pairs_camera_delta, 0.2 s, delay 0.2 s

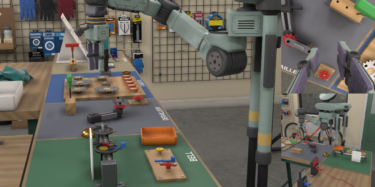R -154 -101 1678, 0 97 23, -59 -19 79, 34. Base. Camera 452, -1 -97 -23

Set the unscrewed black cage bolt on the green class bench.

position x=+64 y=+32 z=-8 rotation rx=-0.4 ry=-24.0 rz=-6.5 grip=-13 | base forward=+0 left=+0 turn_left=+0.0
